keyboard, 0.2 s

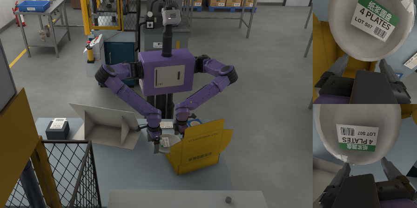R -4 1091 1173, -2 100 -1, 34 0 -94, 94. L 158 1091 1234, 1 100 1, -36 0 93, 94. Base. Camera 2047, 1 56 83, 100 -1 0

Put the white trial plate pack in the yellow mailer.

R> d43 r2 w21 x1 L> d43 r2 w21 q1 x1
